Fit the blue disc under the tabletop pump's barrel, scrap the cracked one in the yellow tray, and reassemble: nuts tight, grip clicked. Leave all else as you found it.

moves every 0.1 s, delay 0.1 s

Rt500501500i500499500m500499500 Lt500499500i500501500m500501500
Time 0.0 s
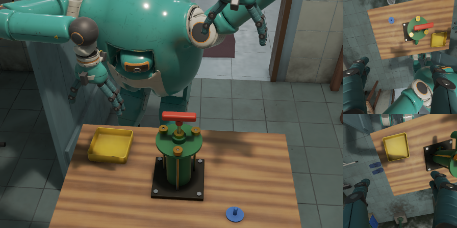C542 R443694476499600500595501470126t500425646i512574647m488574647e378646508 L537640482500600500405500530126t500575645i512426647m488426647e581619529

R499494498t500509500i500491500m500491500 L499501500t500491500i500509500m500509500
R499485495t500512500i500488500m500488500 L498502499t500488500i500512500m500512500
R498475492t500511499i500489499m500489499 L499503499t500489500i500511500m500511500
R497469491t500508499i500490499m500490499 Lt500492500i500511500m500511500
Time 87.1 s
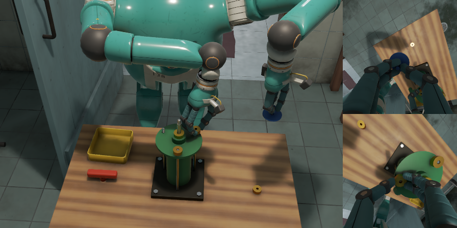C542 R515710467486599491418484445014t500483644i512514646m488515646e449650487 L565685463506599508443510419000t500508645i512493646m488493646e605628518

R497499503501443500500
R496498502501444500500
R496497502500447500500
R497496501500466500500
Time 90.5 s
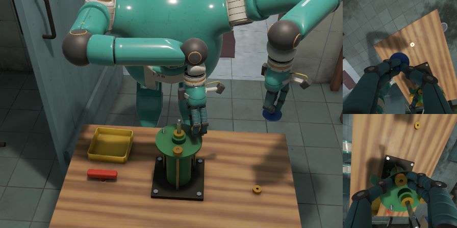C542 R514710468504599484523483404032t500475645i512524647m488524646e438653485 L565685463506599508443510419000t500508645i512493646m488493646e605628518

hold
Rt500504500i500496500m500496500
R500500500500499500500t500505500i500495500
Rt500505500i500495500m500496500
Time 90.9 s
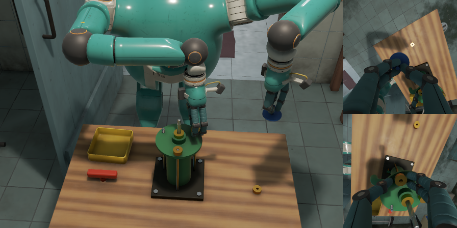C542 R514710468504599484522483404028t500477645i512522647m488522646e438652485 L565685463506599508443510419000t500508645i512493646m488493646e605628518

R500501500500498500500t500505500i500495500m500496500
R500501500500497500500t500504500i500495500m500496500
R500501500500493500500t500499500i500500499m500496500
R499500500500478500500t500508497i500493497m500495498
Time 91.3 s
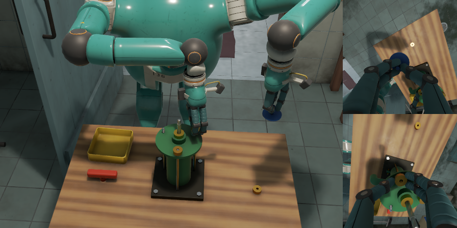C542 R514710468504599484526483405020t500481646i512519647m488518647e438652485 L565685463506599508443510419000t500508645i512493646m488493646e605628518

R499500500500462500500t500523489i500481493m500484494
R499500499501454500500t500534480i500471487m500476488
R499499499500453500500t500533480i500471486m500475488
R499497499500452500500t500531482i500472487m500476489
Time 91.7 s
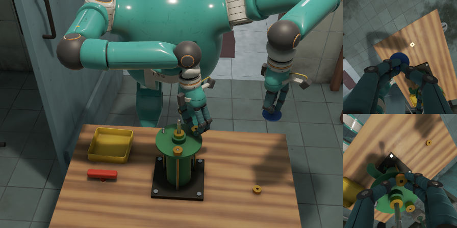C542 R514710468512599489571484432015t500485644i512517646m488516645e434655485 L565685463506599508443510419000t500508645i512493646m488493646e605628518

R499496499500455500500t500529484i500473488m500477490
R500498499500472500500i500474488
R500499500500489500500t500528484m500478490
Rt500528485i500475489
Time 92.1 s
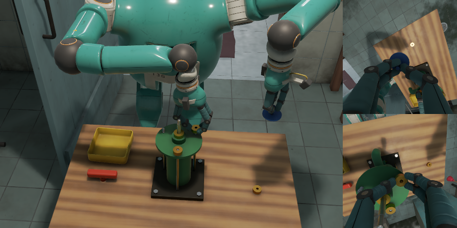C542 R513709468516599496595484474014t500485644i512517646m488516645e432659484 L565685463506599508443510419000t500508645i512493646m488493646e605628518

hold
R500498500e499495501
R500486500
R500472500500502500500 L498500501
